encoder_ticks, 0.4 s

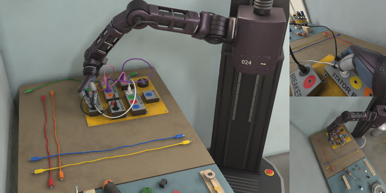R joints 135 62 127 71 -100 -64 -80, 340 -586 41, 37 54 -76, 82 -57 0, 0, tips 18 42 101, 13 58 107, 6 38 52, -9 37 47, -19 35 42. Torso joints 571. Base. Camera 1417 -104 829, -81 -21 -55, -24 97 -1
3583,2756,3494,2860,906,1323,1140,0,18,42,101,13,58,107,6,38,52,-9,37,47,-19,35,42,571,0,0,2048

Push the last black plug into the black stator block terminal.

3595,2750,3481,2906,937,1351,1121,0,17,64,86,21,14,85,6,38,52,-9,37,46,-18,35,42,571,0,0,2048
